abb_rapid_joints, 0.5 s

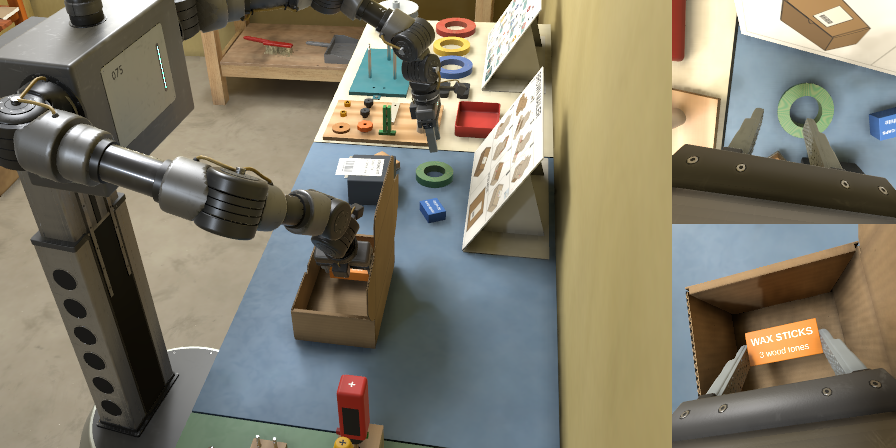R joints 82 5 -123 77 -27 10 -110, 519 47 44, -6 50 -86, 99 12 0, 84. L joints 89 50 -122 66 -49 8 -63, 592 538 86, 18 2 -98, 12 -99 0, 51. Torso joints 814. Base. Camera 939 -1105 1103, -29 74 -61, 95 32 -6
T_ROB_R: MoveAbsJ [81.5,4.9,-123.4,76.8,-27.0,10.4,-110.4], vmax, fine, tool0;
T_ROB_R: g_MoveTo 84.3;
T_ROB_L: MoveAbsJ [88.6,50.2,-122.2,65.5,-49.5,7.6,-62.5], vmax, fine, tool0;
T_ROB_L: g_MoveTo 51.5;
Set_torso [814.4];
Set_base [0.0,0.0,0.0];

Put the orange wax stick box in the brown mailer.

T_ROB_R: MoveAbsJ [79.1,4.4,-124.3,73.8,-25.7,10.9,-112.1], vmax, fine, tool0;
T_ROB_R: g_MoveTo 96.2;
T_ROB_L: MoveAbsJ [88.6,50.1,-122.2,65.6,-49.6,7.5,-62.5], vmax, fine, tool0;
Set_base [0.1,0.0,0.0];
